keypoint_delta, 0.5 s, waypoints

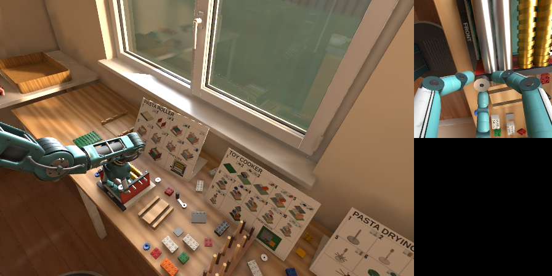R -276 786 580, 1 100 0, 98 -1 18, 33, tips 0 -25 152, 21 12 153, -21 12 153. Base. Camera 918, 6 64 76, 99 -10 0

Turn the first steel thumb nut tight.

R501500500536499455458499547t500501500i500500500m500499499 B500500500
